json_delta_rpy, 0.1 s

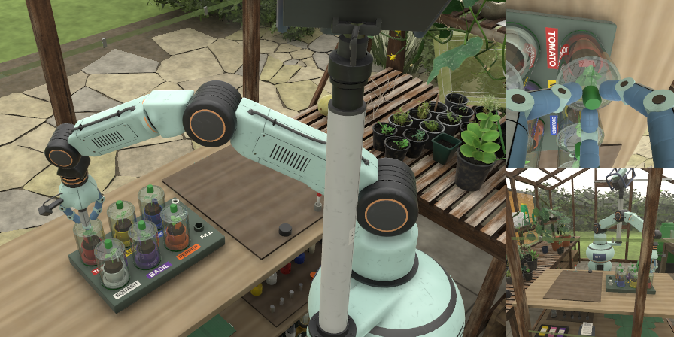R 573 380 165, 14 -7 -99, 91 -38 15, 21, tips 0 -17 145, 16 10 146, -17 10 146. Base. Camera -423 753 1076, 58 -55 -60, -68 -73 1

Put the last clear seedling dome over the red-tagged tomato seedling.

{"arm": {"position": {"x": -1.1, "y": -2.8, "z": 13.5}, "grip": 0.16}}
